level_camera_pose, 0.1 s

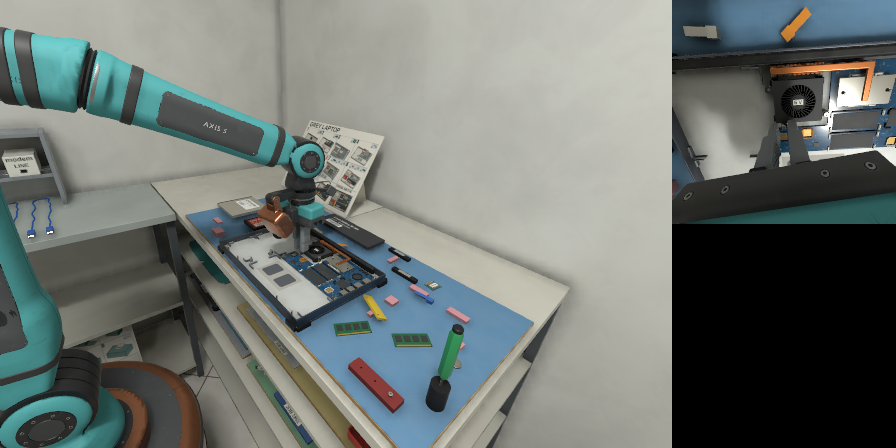R -67 385 669, 0 100 0, 76 0 -65, 13. Camera 431, 2 43 90, 100 -5 0
R483596417500600500576500435013

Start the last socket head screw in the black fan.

R484593414500600500582500443013
